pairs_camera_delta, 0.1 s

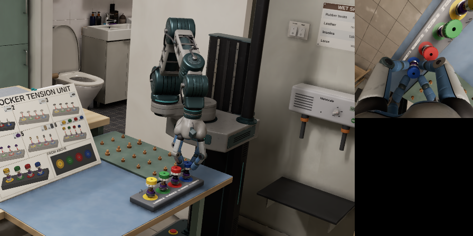R 33 146 1641, -9 95 30, -71 -27 64, 37, tips 0 -29 157, 28 0 157, 0 27 158, -28 0 158. Base. Camera 722, 9 -95 -31

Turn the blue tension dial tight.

position x=+0 y=+0 z=+0 grip=+3 thumb thumb_x=+0 thumb_y=-1 thumb_z=+0 index index_x=+3 index_y=+0 index_z=+0 middle middle_x=+0 middle_y=+2 middle_z=+0 ring ring_x=-2 ring_y=+0 ring_z=+0 | base forward=+0 left=+0 turn_left=+0.0
